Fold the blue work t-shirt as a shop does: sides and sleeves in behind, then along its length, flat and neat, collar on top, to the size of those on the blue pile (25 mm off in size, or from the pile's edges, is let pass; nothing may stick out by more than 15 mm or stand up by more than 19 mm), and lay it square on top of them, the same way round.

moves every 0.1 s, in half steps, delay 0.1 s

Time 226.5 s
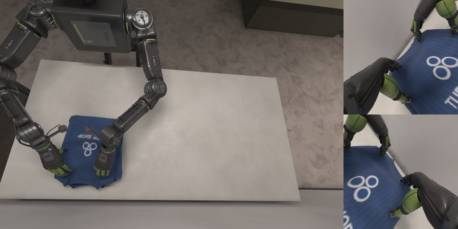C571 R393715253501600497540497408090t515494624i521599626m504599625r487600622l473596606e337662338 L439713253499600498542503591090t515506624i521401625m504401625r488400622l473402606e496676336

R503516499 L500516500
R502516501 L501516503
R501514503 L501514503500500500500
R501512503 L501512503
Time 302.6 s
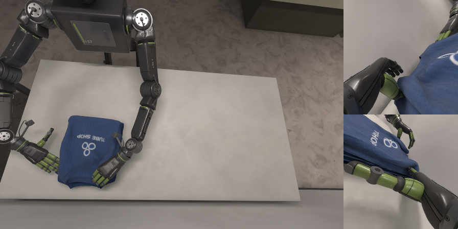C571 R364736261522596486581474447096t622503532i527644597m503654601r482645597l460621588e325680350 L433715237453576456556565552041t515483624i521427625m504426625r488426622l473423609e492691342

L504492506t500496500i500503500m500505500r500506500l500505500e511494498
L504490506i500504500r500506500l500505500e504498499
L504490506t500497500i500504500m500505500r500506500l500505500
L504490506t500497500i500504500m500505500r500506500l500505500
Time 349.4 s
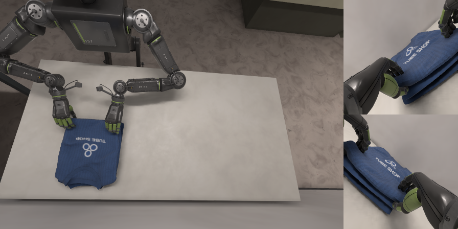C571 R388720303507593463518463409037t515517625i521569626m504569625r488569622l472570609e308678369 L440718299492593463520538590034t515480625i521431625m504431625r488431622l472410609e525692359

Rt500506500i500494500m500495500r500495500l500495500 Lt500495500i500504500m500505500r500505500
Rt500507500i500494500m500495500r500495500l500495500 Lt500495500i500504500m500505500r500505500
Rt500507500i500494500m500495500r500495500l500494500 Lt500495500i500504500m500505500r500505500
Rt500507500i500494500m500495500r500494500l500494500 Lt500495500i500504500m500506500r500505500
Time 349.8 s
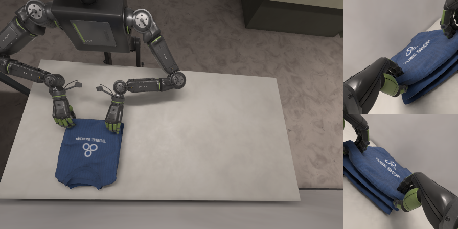C571 R388720303507593463518463409022t515525625i521562626m504562626r488563622l472563609e308678369 L440718299491593463520538590023t515474625i521436625m504437626r488437622l472410609e525692359

Rt500507500i500493500m500495500r500494500l501494500 Lt500495500i500505500m500506500r500505500
Rt500507500i500493500m500494500r500494500l501494500 Lt500495500i500505500m500506500r500505500
Rt500507499i500493499m500494499r500494500l500494500 Lt500495499i500505500m500506499r500505500
Rt499508499i500492498m500494499r500494500l500494500 Lt500494499i500505500m500507499r500505500
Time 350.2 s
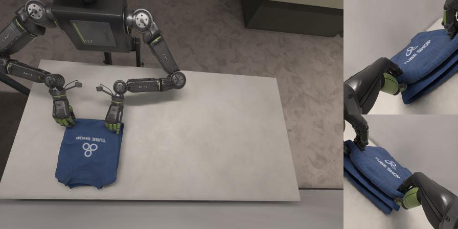C571 R388720303507593463518463409009t516531625i521555626m504556626r487556622l472555609e308678369 L440718299491593463521538590012t515469625i521442626m504444626r488443622l472410609e525692359

Rt499508499i500492498m500494499r500494500l500494500 Li500505500m500506500r500505500
Rt500503499m500495500r500494499 Li500506500m500506500r500506500
Ri500498499m500494500r500495499 Lt500495500i500507499m501507499r500506500
Rm500494499 L499498502t500499499i500508498r500505500
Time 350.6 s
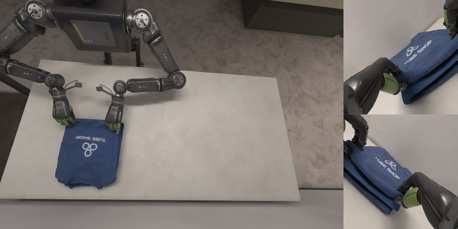C571 R388720303507593463518463409007t515530625i521553626m504552626r487549622l472549610e308678369 L440718299491593463521538590008t515469625i521446626m504448627r488450622l472410609e525692359

Rt500513497i499494498m500498498 Lt500496499i500504499m500504498
Rt501521494i499489496m500497497 Lt500487497i499507498m500506497
Rt502527491i499486495m501495496 L501498503t501479494i499510496m500507496
Lt502475492i499513495m501508496l500501500
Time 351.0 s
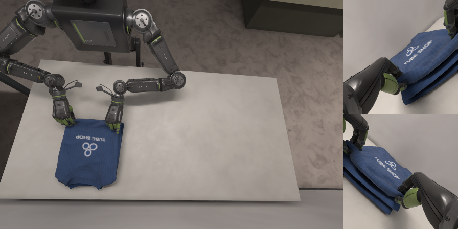C571 R388720303507593463518463409004t516533625i522553626m504552626r487548622l472549609e308678369 L440718299491593463521538590005t515469625i522448626m503450626r488453622l472410609e524692359

hold
R500500500
L502500501m501509496l500502500
R502502501
Lt501476492i497513495
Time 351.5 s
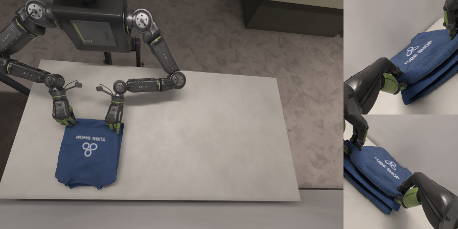C571 R388720303507593463518463409004t516533625i522553626m505552626r487548622l472549609e308679369 L440718299491593463520538590004t516469625i523449626m503450627r488453622l472412609e524692359

L500502500t501475491l500501500
R500500500 Ll500502500
R500502500 Lt502474491i498513495
hold
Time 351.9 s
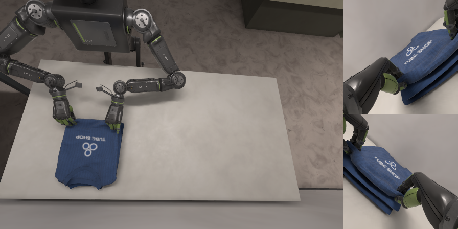C571 R388720303507593463518463409004t516533625i523553626m505552626r487548622l472549609e308679369 L440719299491593463520538590004t516469625i523450626m503450627r488452622l472415609e524693359

L502502501l500501500
R500502500
Ll500501500
Ll500501500
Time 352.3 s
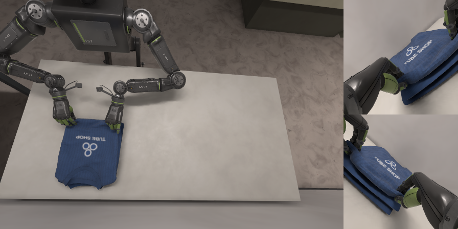C571 R388721303507593463518462409004t516533625i523553626m505552626r487548622l472549609e308679369 L440719299491593463520538590004t516469625i524450626m503450627r488452622l472417609e524693359

R500502500 L500502500l500501500
Ll500501500
R500504500 Ll500501500
L502504501
Ll500501500
R501504498
L500504500l500501500
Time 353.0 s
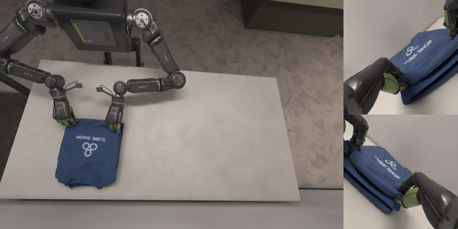C571 R388721303507593463518462409004t516533625i523553626m505552626r487548622l472549609e308679369 L440719299491593463520538590004t516469625i524450626m503450627r488452622l472418609e524693359

L501504498l500501500
R500504500
Ll500501500
hold
Ll501501500
Ll501502500
hold
Ll500501500
Ll500501500
hold
Ll500501500
Ll500501500
hold
R501496498498500499500e499494497 L503496499498500499500l500501500
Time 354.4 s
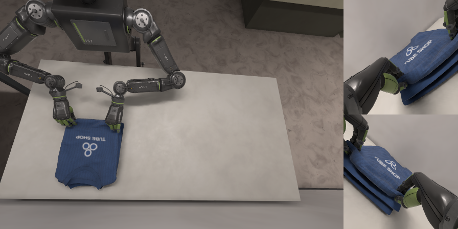C571 R388721303507593463518462409004t516533625i523553626m505552626r487548622l472549609e308679369 L440719299491593463520538590004t516469625i524450626m503450627r488452622l473423609e524693359

R501486496494500498500 L503488499496500501500
R500478494492500499500 L501480496491500501500l500501500
R500472494490500499500 L500472494490500503500l500501500
R500466494490500499500 L500466494490500503500
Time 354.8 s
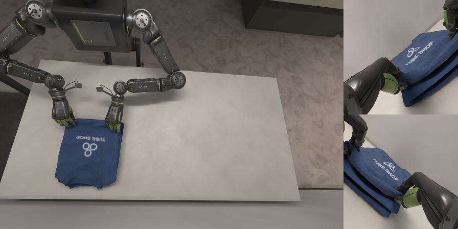C571 R388718301508591459518458411004t516533625i523553626m505552626r487549622l472549609e307678369 L440716298491591459520542589004t516469625i524450626m503450627r488452622l473423609e525692359

R500462494490500499500 L502464494489500502500l500501500
R501458490488500498500 L503462492487500502500l500501500
R500456487486500497500 L501460490487500502500l500501500
R501456485489500496500 L500458487489500502500l500501500e501486490
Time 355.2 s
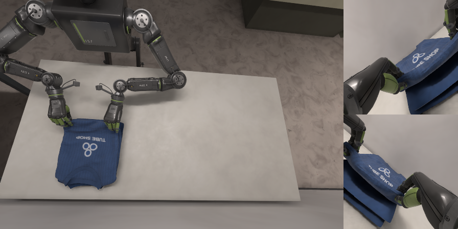C571 R388710299509587452517451415004t516534625i523553627m505552626r487549622l472549609e307676369 L440709295489587452519549585004t516469625i524450626m503450627r487452622l472425609e525691358

R502454484491500497500 L501456485490500503500l500501500e502482488
R500452481490500499500i497485494 L502456484490500503500l500501500e500482487
R500452481492500499500 L500454483490500503500l500501500
R501454479492500499500e503480486 L500456481493500502500r500501499l500501500
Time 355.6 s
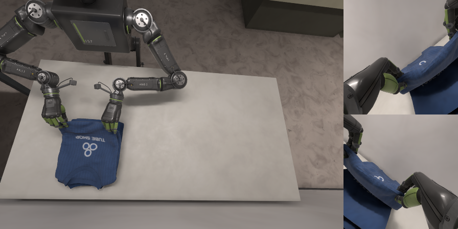C571 R388700294511583445516444419004t516534625i521554627m505552626r487549622l472549609e307674367 L440699291488583445518556581004t516469625i524450626m503450627r487452622l472426609e525688355

R501454479492500497500 L500456481493500502500l500501500
R499456478494500498500 L501458479493500502500l500501500
R500460481494500500500 L502462482494500500500l500501500
R500464481 L502466484496500501500l500501500
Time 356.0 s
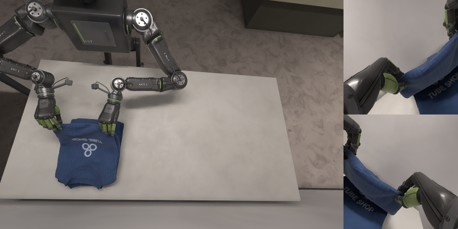C571 R388690289512580441516440421004t515534625i520554627m505552626r487549622l472549609e307670365 L440690287487580442518560578004t516469625i524450626m503450627r487452622l472427609e524684353

R501470485496502499500 L500472487495500502500l500501500
R501480492 L500484494
Ll500501500
L501496503
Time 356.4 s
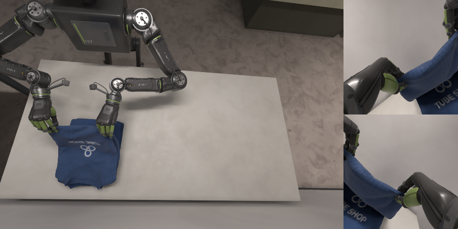C571 R388685286512579440515438423004t515534625i520554627m505552626r487549622l472549609e308669364 L440686284486578440517562577004t516469625i524450626m503450627r487452622l472428609e524683352

Ll500501500
hold
Ll500501500
hold
Ll501501500
Ll501501500
R500494500 L502494501
R500482494 L502484494l500501500
R500470487 L502472488
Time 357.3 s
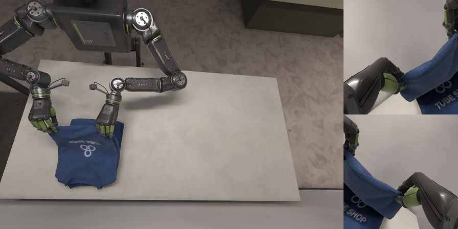C571 R387685285512579440515438423004t515534625i520554627m505552626r487549622l472549609e308668363 L440685284486578440517562576004t516469625i524450626m503450627r487452622l473430609e524682351

R500464483 L502464484
R500460483 L503460484l500501500
R500454483 L503456484e497468484
R498450482 L503452484500500500500
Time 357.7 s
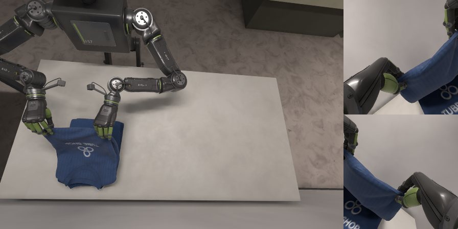C571 R387677281512579440515438423004t515534625i520554627m505552626r487549622l472549609e309665360 L440678280486578440517562577004t516469625i524450626m503450627r487452622l472431609e523677348

R500448483 L503450484l500501500
R499448485e505470487 L503446486
R500444489 L503444491
R500442494499500502500 L502442494l500501500
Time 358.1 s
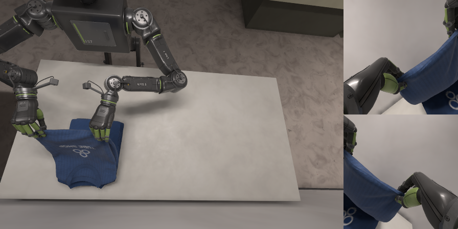C571 R387666277512579440515438423004t515534625i520554627m505552626r487549622l472549609e310659358 L441667276486579440517562577004t516469625i524450626m503450627r487452622l472432609e521671345

R501440498 L503440499500500500500
R500436500502500501500 L502436501502500501500
R501432504504500501500 L501432504504500499500l500501500e491450484
R502430507504500501500 L502430507504500499500
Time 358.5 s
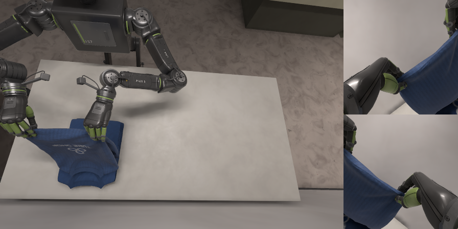C571 R387653276512580441515440422004t515534625i520554627m505552626r487549622l472549609e312652355 L441654275486580441517561578004t516469625i524450626m503450627r487452622l472432609e519662341

R501432509504500501500 L501432509505500498500
R500438511506500502500 L500440511505500498500l501501500
R502452511506500502500e509468493 L500450511504500499500
R500462513504500501500e505474498 L502462511504500499500l500501500
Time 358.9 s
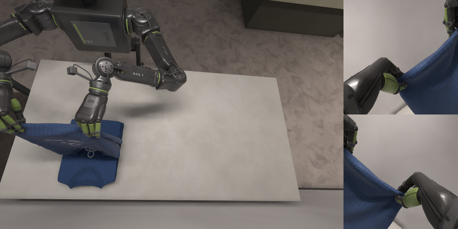C571 R387640278511582444516443419004t515534625i520554627m505552626r487549622l472549609e314645353 L441640277487582444518557580004t516469625i524450626m503450627r487452622l472433609e517653339

R500472517504500501500e504478499 L503474516504500499500
R502480520506500502500 L501480522504500499500l500501500
R502484524 L501482526504500499500
R501486526504500499500 L501484526504500499500l501501500
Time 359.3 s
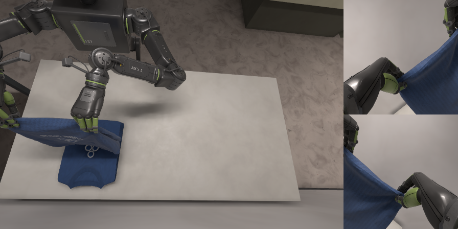C571 R387635281510584447517446417004t515534625i520554627m505552626r487549622l472549609e314641353 L441635281488584447518554582004t516469625i524450626m503450627r487452622l472434609e516649339

R501488526504500499500 L501488526504500499500
R501490526504500501500 L501490526503500499500l500501500
R500494525504502501500 L502494524503500499500
R502496520 L502496520503500499500l500501500
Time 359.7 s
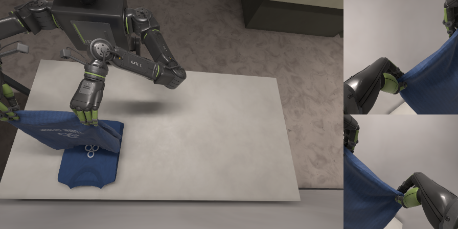C571 R387633287510586450517449416004t515534625i520554627m505552626r487549622l472549609e314639354 L441634286489586450519551584004t516469625i524450626m503450627r487453622l472435609e516647339

R502496511502500501500 L500498513l501502500
hold
L501498503
Ll500502500
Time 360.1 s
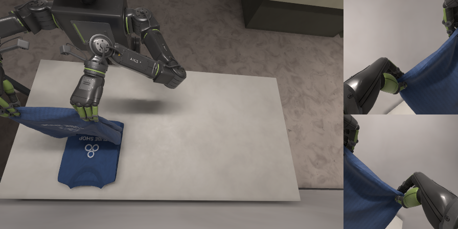C571 R387633288510587451516450415004t515534625i520554627m505552626r487549622l472549609e314639354 L441633288489586451519551584004t516469625i524450626m503450627r487453622l472436609e516647339

hold
hold
Ll501502499
L503496503
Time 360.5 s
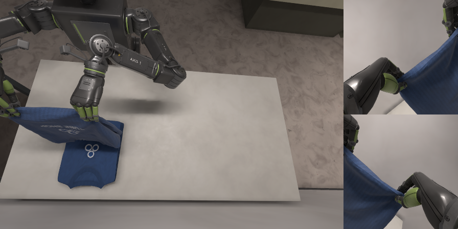C571 R387633288510587451516450415004t515534625i520554627m505552626r487549622l472549609e314639354 L441633288489586451519550584004t516469625i524450626m503450627r487453622l472438609e516647339

hold
hold
L501498503
B499501500
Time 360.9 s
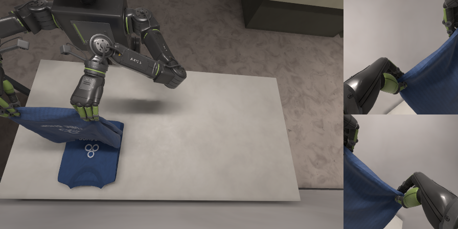C571 R387633288510587451517450415004t515534625i520554627m505552626r487549622l472549609e314639354 L441633288489586451519550584004t516469625i524450626m503450627r487453622l472439609e516647339

Ll500499500 B497504500
B493508500
R504496506 B489513500
B484519500
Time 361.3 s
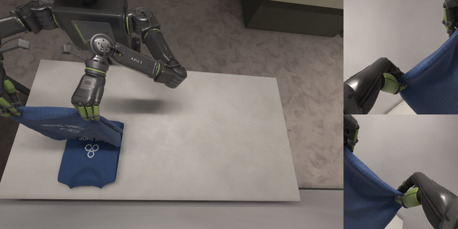C571 R389633290510587451516450415004t515534625i520554627m505552626r487549622l472549609e317639357 L443634289489586451519550584004t516469625i524450626m503450627r487452622l472438609e519647342

B481523500
B477527500
B474531501
B471535501
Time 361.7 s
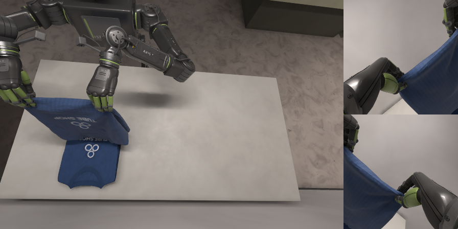C571 R400633300510587451517450415004t515534625i520554627m505552626r487549622l472549609e329639367 L454633299489586451519550584004t516469625i524450626m503450627r487452622l472438609e531647352

B468538500
B465542500
B463545501
B460547501
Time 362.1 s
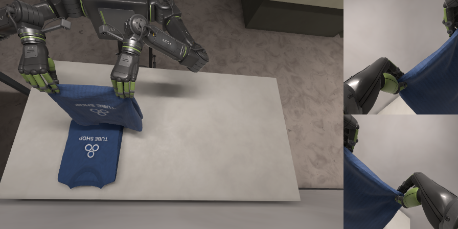C571 R417633314510587451517450415004t515534625i520554627m505552626r487549622l472549609e347639382 L472633314489586451519550584004t516469625i524450626m503450627r487452622l472438609e549647367

B458549500
B457552500
B456553501
B454554501
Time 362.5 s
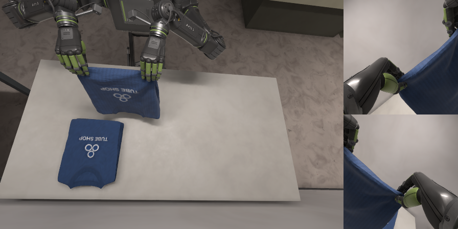C571 R439633333510587451517450415004t515534625i520554627m505552626r487549622l472549609e369639401 L494633333489586451519550584004t516469625i524450626m503450627r487452622l472438609e571647386

B454555500
B454556500
B454555501
B454555501
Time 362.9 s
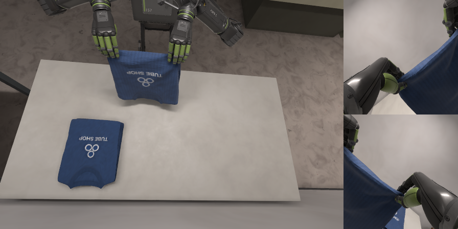C571 R464633354510587451517450415004t515534625i520554627m505552626r487549622l472549609e394639422 L519633353489586451519550584004t516469625i524450626m503450627r487452622l472438609e596647407

B455554500
B456553500
B457551501
B459548501
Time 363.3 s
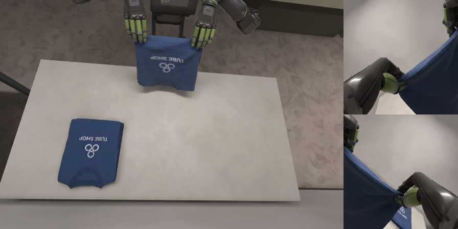C571 R488633374510587451517450415004t515534625i520554627m505552626r487549622l472549609e417639442 L542633374489586451518551584004t516469625i524450626m503450627r487452622l472438609e619647427

B461546500
B463544500
B466541501
B469537501
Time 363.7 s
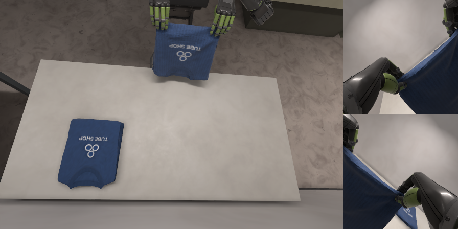C571 R508633391510587451517450415004t515534625i520554627m505552626r487549622l472549609e436639458 L562633391489586451518551584004t516469625i524450626m503450627r487452622l472438609e638647444

B472533500
B475529500
B479525500
B483521500
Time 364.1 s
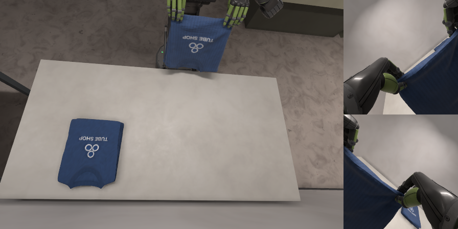C571 R522633404510587451517450415004t515534625i520554627m505552626r487549622l472549609e450639469 L577633403489586451518551584004t516469625i524450626m503450627r487452622l472438609e651647456

B486517500
B490512500
B494507500
hold
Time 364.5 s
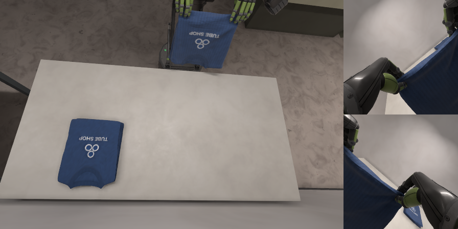C571 R529633409510587451517450415004t515534625i520554627m505552626r487549622l472549609e455639474 L584633409489586451518551584004t516469625i524450626m503450627r487452622l472438609e657647461

hold
hold
hold
hold
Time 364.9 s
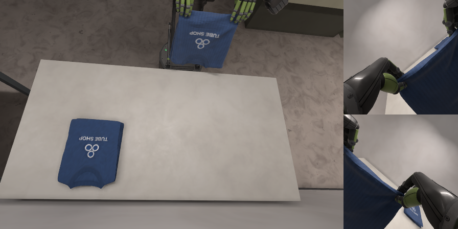C571 R528633409510587451517450415004t515534625i520554627m505552626r487549622l472549609e455639474 L583634409490586451518550584004t516469625i524450626m503450627r487452622l472438609e657647461

hold
hold
hold
hold
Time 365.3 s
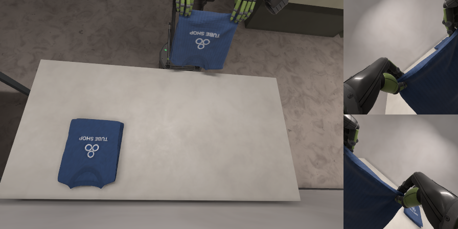C571 R529633409510587451517450415004t515534625i520554627m505552626r487549622l472549609e455639474 L583633409489586451518551584004t516469625i524450626m503450627r487452622l472438609e657647461

R501498503
hold
hold
hold
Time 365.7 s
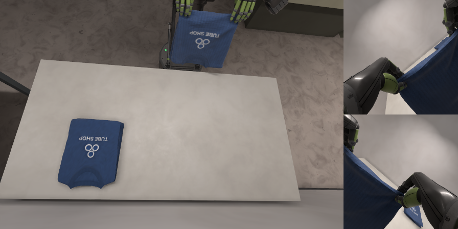C571 R529633409510587451517450415004t515534625i520554627m505552626r487549622l472549609e455639474 L583633409490586451518550584004t516469625i524450626m503450627r487452622l472438609e657647461

hold
hold
hold
hold
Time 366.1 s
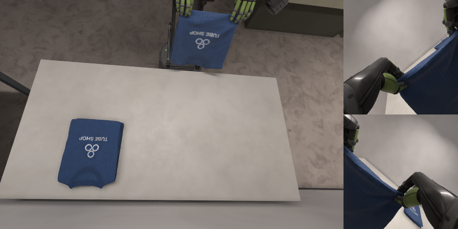C571 R529633409510587451517450415004t515534625i520554627m505552626r487549622l472549609e455639474 L583633409490586451518550584004t516469625i524450626m503450627r487452622l472438609e657647461

hold
hold
hold
hold
